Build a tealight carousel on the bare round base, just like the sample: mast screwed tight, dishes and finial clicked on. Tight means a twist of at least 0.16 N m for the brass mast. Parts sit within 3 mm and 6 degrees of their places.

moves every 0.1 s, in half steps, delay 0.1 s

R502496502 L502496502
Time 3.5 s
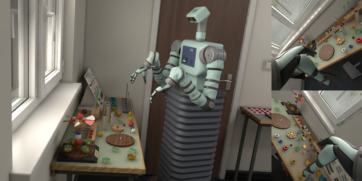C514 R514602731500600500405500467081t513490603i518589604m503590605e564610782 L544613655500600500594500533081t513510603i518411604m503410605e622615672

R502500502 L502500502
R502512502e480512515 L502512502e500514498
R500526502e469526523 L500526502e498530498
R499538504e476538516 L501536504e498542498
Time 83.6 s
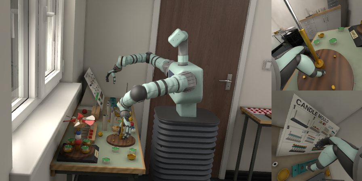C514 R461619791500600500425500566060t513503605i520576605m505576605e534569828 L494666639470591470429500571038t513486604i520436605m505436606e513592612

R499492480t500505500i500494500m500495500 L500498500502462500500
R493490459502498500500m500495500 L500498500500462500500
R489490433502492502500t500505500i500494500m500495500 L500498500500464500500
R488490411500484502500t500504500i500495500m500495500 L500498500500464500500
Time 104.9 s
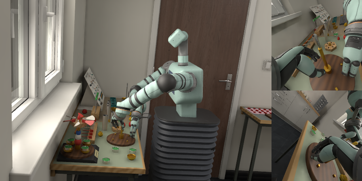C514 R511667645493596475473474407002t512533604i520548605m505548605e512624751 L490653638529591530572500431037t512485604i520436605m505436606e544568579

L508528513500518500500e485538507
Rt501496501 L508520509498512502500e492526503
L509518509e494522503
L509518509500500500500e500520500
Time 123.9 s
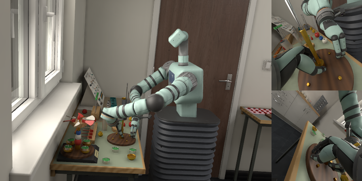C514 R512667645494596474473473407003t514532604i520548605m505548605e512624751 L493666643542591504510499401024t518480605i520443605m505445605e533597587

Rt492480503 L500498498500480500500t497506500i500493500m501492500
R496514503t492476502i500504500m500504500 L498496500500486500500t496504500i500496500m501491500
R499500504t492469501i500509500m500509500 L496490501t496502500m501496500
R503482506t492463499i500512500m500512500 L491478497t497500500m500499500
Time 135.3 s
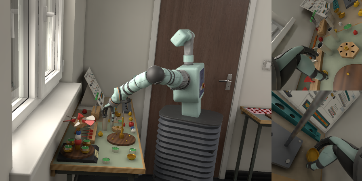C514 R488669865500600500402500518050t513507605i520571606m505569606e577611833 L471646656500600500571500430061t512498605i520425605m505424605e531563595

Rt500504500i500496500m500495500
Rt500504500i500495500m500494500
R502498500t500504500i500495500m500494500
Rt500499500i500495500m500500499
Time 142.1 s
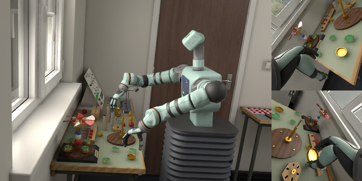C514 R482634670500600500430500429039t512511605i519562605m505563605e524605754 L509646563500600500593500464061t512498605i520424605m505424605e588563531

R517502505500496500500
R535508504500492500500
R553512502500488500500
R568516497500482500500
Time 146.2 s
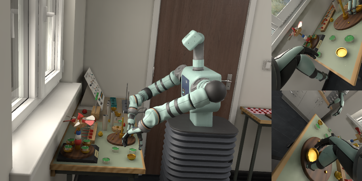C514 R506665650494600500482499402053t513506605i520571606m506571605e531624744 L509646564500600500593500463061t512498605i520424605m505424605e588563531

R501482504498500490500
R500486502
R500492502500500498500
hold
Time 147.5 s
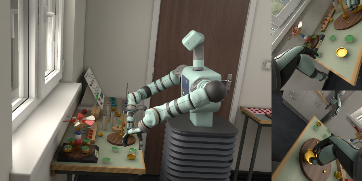C514 R506662651500600500482500402019t513522605i520555606m506554605e530622744 L509646564500600500593500463061t512498605i520424605m505424605e588563531

Rt500505498i500495499m500496499
Rt500502500i500499500m500499500
R502502502
R502508502m500501500
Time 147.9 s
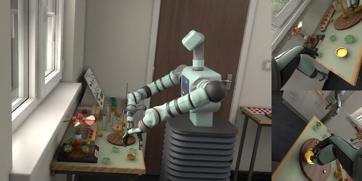C514 R506662651500600500482500402010t513528604i520550605m505551605e530622744 L509646564500600500593500463061t512498605i520424605m505424605e588563531

R502512502i500501500m500501500
R502514502
R500514502
R500514502
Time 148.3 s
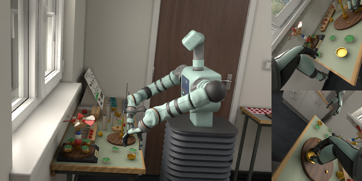C514 R506664651500600500482500402012t513527605i520552605m506551605e531623743 L509646564500600500593500463061t512498605i520424605m505424605e588563531

R502520502m500502501
R502526502
R500528502i501502501m500504502
Ri501503501
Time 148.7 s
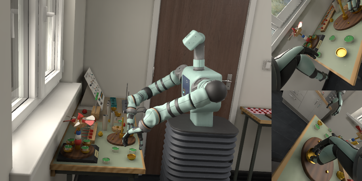C514 R506665651499600499482499402010t513527605i519550605m505549604e531624743 L510646564500600500593500463061t512498605i520424605m505424605e587563531

Rm500505503
Rm500506503
Ri501504501
R500518502m500507504
R500502502
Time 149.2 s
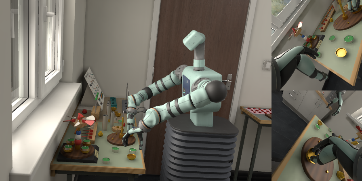C514 R506665651499600499482499402010t513527604i520550605m505549604e531624743 L510646564500600500593500463061t512498605i520424605m505424605e587563531

R500482502i501504501m500508504
R502460502i501504500
R508440513500504500500t500495500i500505500m500511502
R516430534500510500500t500489500i500509500m500509499
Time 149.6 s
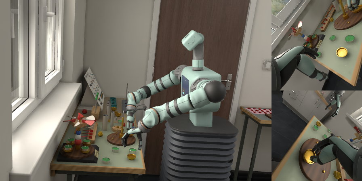C514 R506659651500600500481500402016t513527605i521554606m505557608e529622744 L509646564500600500593500463061t512498605i520424605m505424605e588563531

R521438557500518500500t500484500i499513500m500511498
R525458581500526498500t500482500i500516500m500512498
R522476596500530498500t500485500i500514500m500511499e542488584
R516490601500532500500e554490584
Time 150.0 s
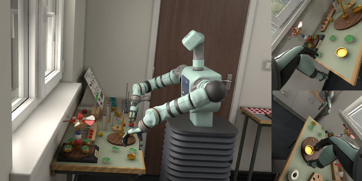C514 R510648665500600499466499406048t513510605i520570606m505570606e531615756 L509646564500600500593500463061t512498605i520424605m505424605e588563531

R512498597502534500500e557486580
R507504594502536498500i500501499
R503506591502536498500
R496508588500536500500
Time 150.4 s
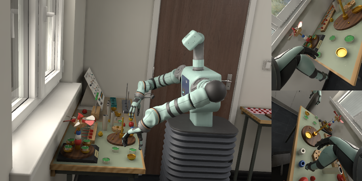C514 R511648684500600499445499416060t513503605i520576606m505575606e544612775 L509646564500600500593500463061t512498605i520424605m505424605e588563531

R491508584500536500500
R489508583502534500500
R485508581502534500500
R479508580500536500500
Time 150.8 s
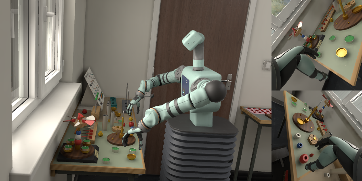C514 R509650705500600500422500437060t513503605i520576605m505575606e556606786 L509646564500600500593500463061t512498605i520424605m505424605e588563531

R474508579500536500500
R471508582502536502500
R465508583502536502500
R459510584500534500500
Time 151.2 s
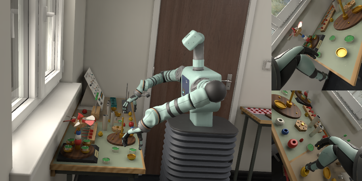C514 R502653723500600500408500461060t513503605i520576605m505575606e565600793 L509646564500600500593500463061t512498605i520424605m505424605e588563531

R451510585500532500500
R445510584502532502500
R443514576502528502500
R447518561500520500500
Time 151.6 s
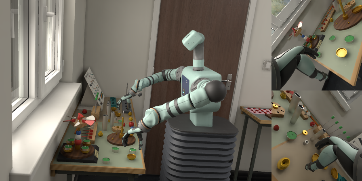C514 R491656742500600500401500485060t513503605i520576605m505575606e568597794 L509646564500600500593500463061t512498605i520424605m505424605e588563531

R458522543500512500500
R476524524
R491518509
R498506502
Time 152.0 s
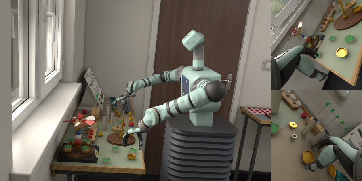C514 R483660750501600499400501493060t513503605i520576605m505575606e566600793 L509646564500600500593500463061t512498605i520424605m505424605e588563531

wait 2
L502498500
hold
R502496498
hold
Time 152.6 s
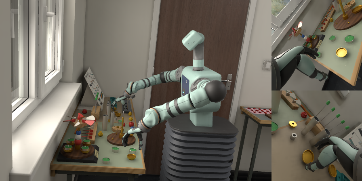C514 R482662750500600499400500492060t513503605i520576605m505575606e566601792 L509646564500600500593500463061t512498605i520424605m505424605e588563531

R502498498
hold
hold
hold
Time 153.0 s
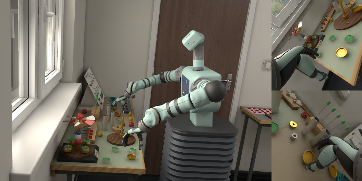C514 R482662750500600499400500492060t513503605i520576605m505575606e566601792 L509646564500600500593500463061t512498605i520424605m505424605e588563531

R500512502
R500528502502500502500t500502500i500496501m500497500
R500532500t500504500i500494501m500495500
R502528502i500494500
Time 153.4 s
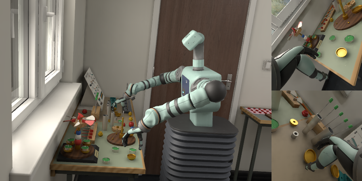C514 R482665750500600500400500492059t513503605i520575605m505575606e566603792 L509646564500600500593500463061t512498605i520424605m505424605e588563531

R502514502t500504500m500495500
R502502500t500504500i500496500m500495500
Rt500504500i500495500m500494500
Rt500504500i500495500m500494500
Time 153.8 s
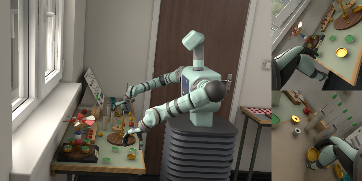C514 R482669750500600500400500492047t513508605i520568605m505567606e566606791 L509646564500600500593500463061t512498605i520424605m505424605e588563531

Rt500504500i500495500m500494500
Rt500499500i500495500m500497500
Ri500497500m500500499
R502494500t500506500m500497499
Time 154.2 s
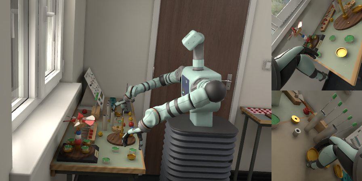C514 R482669750500600500400500492042t513509605i521563606m505563606e566606791 L509646564500600500593500463061t512498605i520424605m505424605e588563531

R506482499t501513498i499497499m500495498
R511468494t501517498i499495499m500493498
R525456478500496500500t500512498i499495499
R540448459500494500500t500511499
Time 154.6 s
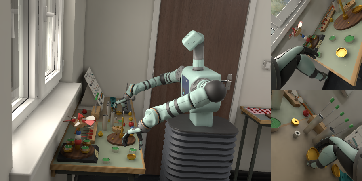C514 R484665749500600501400500492039t513511604i520563605m505563605e566604792 L509646564500600500593500463061t512498605i520424605m505424605e588563531

R547444440500492500500
R546446424500490500500t500513498i499494499m500492498
R538454411500488498500
R527462402500486498500m500493498
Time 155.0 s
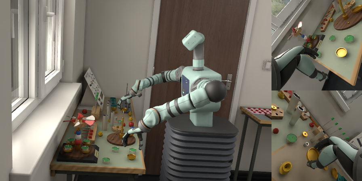C514 R492654737499600501401499486039t513511605i520563605m505563605e567600793 L509646564500600500593500463061t512498605i520424605m505424605e588563531

R516470398498486500500
R509478395498486500500
R503486392500486498500
R495494393500488500500
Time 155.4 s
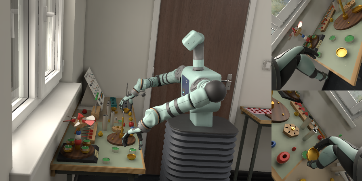C514 R496648714499600501403499476039t513511604i520563605m506563605e555607785 L509646564500600500593500463061t512498605i520424605m505424605e588563531

R489500394498490500500
R485506395498490500500
R481514398
R477520398
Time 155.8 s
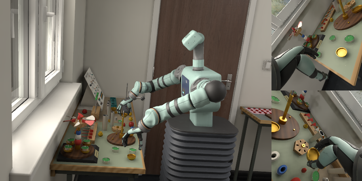C514 R493649687500600501405500468039t513511604i520563605m506563605e540616768 L509646564500600500593500463061t512498605i520424605m505424605e588563531

R476526401
R476530405
R478534416
R480534428
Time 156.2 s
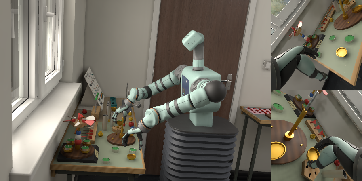C514 R488655667500600501405500467039t513511604i520563605m506563605e531623746 L509646564500600500593500463061t512498605i520424605m505424605e588563531

R486528452
R492522473
R496512490
hold
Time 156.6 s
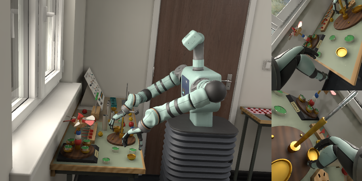C514 R485662655500600501405500468039t513511604i520563605m506563605e530625734 L509646564500600500593500463061t512498605i520424605m505424605e588563531

hold
hold
R502496502500498500500
hold
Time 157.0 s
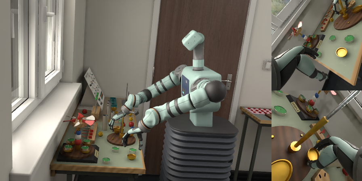C514 R485662655500600500405500468039t513511604i520563605m506563605e530625734 L509646564500600500593500463061t512498605i520424605m505424605e588563531

R500498502
R500500502
R502502500
R502504500
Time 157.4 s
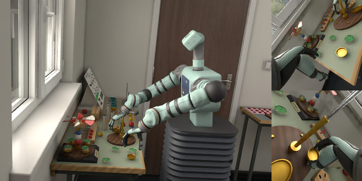C514 R485663655500600500406500467039t513511604i520563605m506563605e530625734 L509646564500600500593500463061t512498605i520424605m505424605e588563531

R502506502
R502508502
R502506502
hold
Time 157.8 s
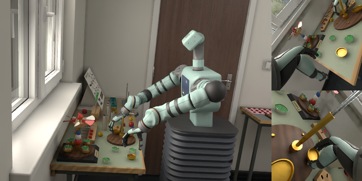C514 R485665654500600500406500467039t513511604i520563605m506563605e530626734 L509646564500600500593500463061t512498605i520424605m505424605e588563531

hold
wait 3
R503496504
hold
hold
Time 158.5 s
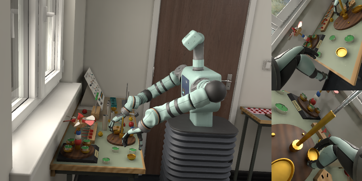C514 R485665655500600500406500467039t513511604i520563605m506563605e530626734 L509646564500600500593500463061t512498605i520424605m505424605e588563531

hold
Rt500507499i500497499m500496499
Rt501500500i500499500m500499500
Rt500499500i500501500m500501500
Rt500499500i500502500m500502500
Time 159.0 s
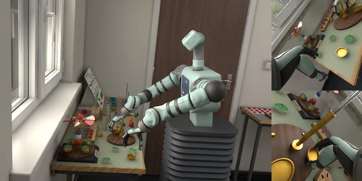C514 R485665655500600500406500467041t513510604i520563605m506563605e530626734 L509646564500600500593500463061t512498605i520424605m505424605e588563531

Rt500498500i500502500m500502500
Rt500497500i500503500m500503500
Rt500495500i500507500m500507500
Rt500498500
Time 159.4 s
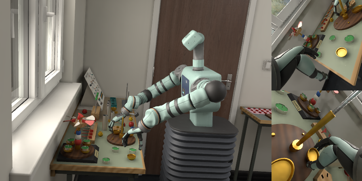C514 R485665655500600500406500467046t513507604i520566605m506566605e530626734 L509646564500600500593500463061t512498605i520424605m505424605e588563531

hold
Rt500501500
R503494504
R503486504
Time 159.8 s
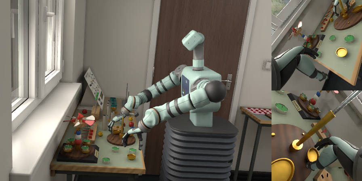C514 R485665655500600500406500467053t513506604i520572605m506572605e530626734 L509646564500600500593500463061t512498605i520424605m505424605e588563531

R502482502
R502482502
R502486502
R502492502
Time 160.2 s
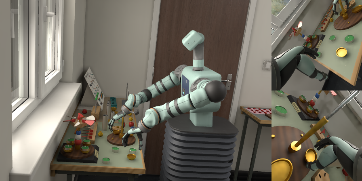C514 R485662655500600500406500467053t513506604i520572605m506572605e530626734 L509646564500600500593500463061t512498605i520424605m505424605e588563531

hold
R502496502
Rt500506500i500494500m500494500
Rt500512500i500488500m500489500
Rt500512500i500488500m500488500
Rt500511500i500488500m500488500
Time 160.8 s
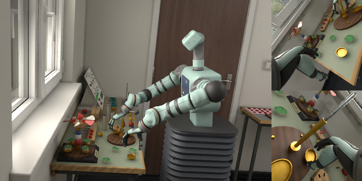C514 R485662655500600500406500467047t513509604i520569605m506569605e530625734 L509646564500600500593500463061t512498605i520424605m505424605e588563531

Rt500510500m500490500
Rt499508500i500495500m500494500
Rt499503500i500496500m500496500
Rt500501500i500499500m500499500
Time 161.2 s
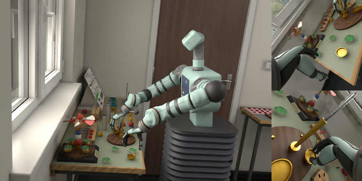C514 R485662655500600500406500467018t513524605i520555605m506554606e530625734 L509646564500600500593500463061t512498605i520424605m505424605e588563531

Rt500503499i499497499m500497499
Rt500502500i500499500m500499500
R502500502t500503499i500498500m500498499
R502508502t501507498i499496499m500497498
R500512502t500500501i499500500m500501500
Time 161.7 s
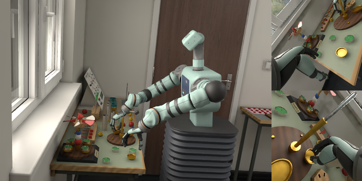C514 R485662655500600500406500467012t513527604i520552605m506551605e530625734 L509646564500600500593500463061t512498605i520424605m505424605e588563531

R500512502t500498501i500501500
R502514502
R502514502
R503518504
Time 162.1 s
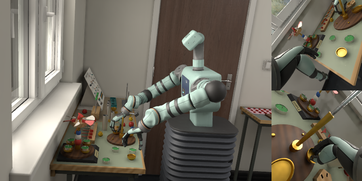C514 R485665655500600500406500467010t513528604i519551605m506550604e531626734 L509646564500600500593500463061t512498605i520424605m505424605e588563531

R501524504m500503502
R499528504t500497501m500504502
Rt500496501i500501501
Rm500505503
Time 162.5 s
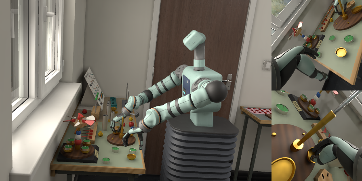C514 R485665655499600500406499467009t512529604i520551605m505549604e531627734 L510646564500600500593500463061t512498605i520424605m505424605e587563531

R499526504
Rt501496502i501502501m500506503
R501516504t501496502i501503501m500507503e498498502
R501500504t501495502m500508503
